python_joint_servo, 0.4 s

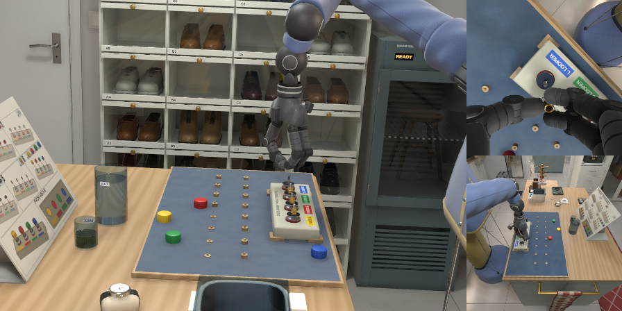R joints 125 48 -118 136 -74 14 42, 542 -242 106, 0 0 -100, -68 73 0, 0, tips 0 -12 158, 15 9 160, -15 10 160. Torso joints 637. Camera 563 1376 610, 6 -96 -29, -100 -8 4
arm.servo_j([2.175, 0.843, -2.059, 2.377, -1.283, 0.253, 0.726])
arm.gripper.move(0.000)
arm.move_thumb(0.000, -0.012, 0.158)
arm.move_index(0.015, 0.009, 0.160)
arm.move_middle(-0.015, 0.010, 0.160)
torso.move(0.637)

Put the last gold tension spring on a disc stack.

arm.servo_j([2.162, 0.875, -2.072, 2.396, -1.288, 0.225, 0.711])
arm.move_thumb(0.000, -0.010, 0.158)
arm.move_index(0.015, 0.007, 0.160)
arm.move_middle(-0.015, 0.009, 0.159)
